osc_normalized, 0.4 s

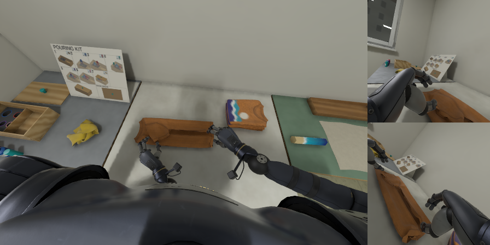R 375 -97 85, 43 39 -81, 56 59 58, 39, tips 15 20 124, 23 74 126, 7 74 126, -10 40 66, -21 39 60. L 308 192 73, 88 21 -42, -4 -85 -52, 39, tips 14 -20 124, 24 -74 125, 6 -74 125, -10 -40 66, -21 -39 59. Base. Head 8 60. Camera 116 9 639, 49 7 -87, 14 -99 0

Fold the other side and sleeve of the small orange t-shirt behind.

[-0.074, -0.075, -0.049, -0.080, 0.070, 0.393, 0.18, 0.000, 0.000, 0.000, 0.000, 0.000, 0.000, 0.000, 0.000, 0.000, 0.000, 0.000, 0.000, 0.000, 0.000, 0.000, 0.000, 0.000, 0.000, 0.000, 0.000, 0.000, 0.19, 0.000, 0.000, 0.000, 0.000, 0.000, 0.000, 0.000, 0.000, 0.000, 0.000, 0.000, 0.000, 0.000, 0.000, 0.000, 0.000, 0.000, 0.000, 0.000, 0.000]
